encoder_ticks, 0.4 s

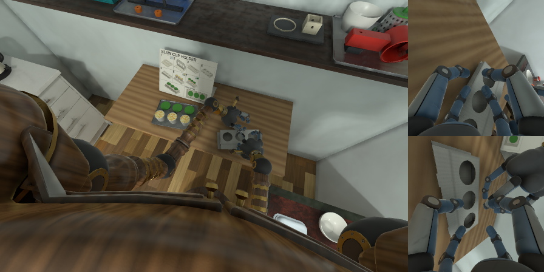R joints 8 -28 -12 121 8 -45 27, 530 -137 962, 74 19 -65, 62 -57 54, 84, tips 0 -52 178, 51 0 178, 0 51 179, -52 0 179. L joints 2 13 -21 80 50 -70 114, 650 -108 938, 13 -75 -64, 18 -62 76, 46, tips 0 33 179, 33 0 179, 0 -33 179, -33 0 179. Torso joints 599. Camera 93 15 1822, 42 11 -90, 24 -97 0
2142,1724,1914,3425,2139,1540,2353,84,0,-52,178,51,0,178,0,51,179,-52,0,179,2072,2192,1812,2958,2619,1253,3349,46,0,33,179,33,0,179,0,-33,179,-33,0,179,599

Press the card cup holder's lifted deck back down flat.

2148,1716,1891,3398,2117,1579,2366,84,0,-52,178,52,0,178,0,51,179,-52,0,178,2073,2190,1812,2960,2618,1254,3348,46,0,32,179,33,0,179,0,-32,179,-33,0,179,599
